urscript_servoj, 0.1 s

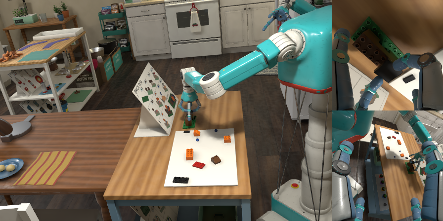R joints 56 45 -28 117 119 -73 75, 326 -53 418, -31 82 -48, 94 20 -27, 126, tips 0 -73 123, 72 0 123, 0 72 123, -72 0 123. L joints 30 63 -36 87 -114 81 -111, 457 469 77, 7 3 -100, -67 -74 -7, 26, tips 0 20 111, 77 0 121, 0 -20 111, -76 0 121. Torso joints 526. Base. Camera -861 1404 912, 77 -46 -45, -57 -81 -14
servoj([0.9821, 0.7769, -0.4839, 2.0419, 2.0805, -1.2798, 1.3021]) # right
rq_move(0) # right
set_thumb([0.000, -0.073, 0.123]) # right
set_index([0.072, 0.000, 0.123]) # right
set_middle([0.000, 0.072, 0.123]) # right
set_ring([-0.072, 0.000, 0.123]) # right
servoj([0.5297, 1.1043, -0.6319, 1.5195, -1.9891, 1.4128, -1.9302]) # left
rq_move(202) # left
set_thumb([0.000, 0.020, 0.111]) # left
set_index([0.077, 0.000, 0.121]) # left
set_middle([0.000, -0.020, 0.111]) # left
set_ring([-0.076, 0.000, 0.121]) # left
set_torso([0.526])
set_base([0.000, 0.000, 0.0000])

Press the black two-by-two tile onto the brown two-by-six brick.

servoj([0.6288, 1.0322, -0.6684, 1.3546, -1.9510, 1.4591, -2.0518]) # left
rq_move(232) # left
set_thumb([0.000, 0.008, 0.103]) # left
set_middle([0.000, -0.002, 0.099]) # left
set_base([0.000, 0.000, 0.0001])
